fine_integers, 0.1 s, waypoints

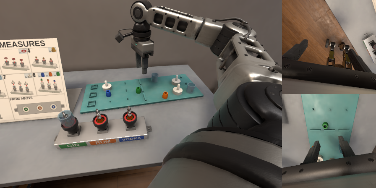R 427 -424 1015, 0 1 -100, 92 -38 0, 51. L 452 251 1178, 0 0 -100, 0 -100 0, 110. Base. Head -47 41. Camera 97 -62 1284, 51 -56 -65, -74 -68 0
42701,-42363,101534,-26069,-17416,-16,5097,45179,25070,117846,31400,15,10,11000,0,0,0,-8262,7091

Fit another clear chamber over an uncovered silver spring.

42836,-52453,97531,-26141,-17446,32,5097,45185,25065,117840,31408,15,5,11000,-18,8,-1,-8161,7073
